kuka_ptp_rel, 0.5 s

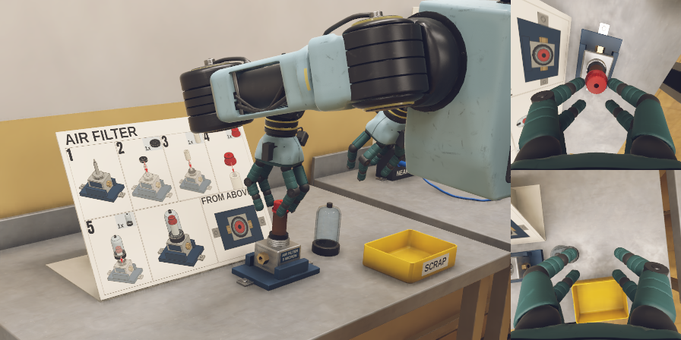R joints 73 63 -88 116 -125 68 -29, 512 -245 176, 43 -1 -90, -2 -100 0, 50, tips 18 -33 131, 19 33 131, -19 33 131, -19 -33 131. L joints 72 16 -85 80 -107 87 -98, 489 22 143, 0 0 -100, -95 -31 0, 30, tips 18 23 131, 19 -23 131, -19 -23 131, -19 23 131. Torso joints 832. Base. Camera -535 913 585, 75 -61 -27, -62 -78 6

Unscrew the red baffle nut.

R: PTP_REL {A1 0.01, A2 0.00, A3 0.00, A4 0.05, A5 -0.02, A6 0.03, A7 0.04}
R: GRIP(50.2)
L: PTP_REL {A1 2.40, A2 -2.04, A3 -2.51, A4 -4.50, A5 3.01, A6 -1.68, A7 -39.05}
L: GRIP(30.1)
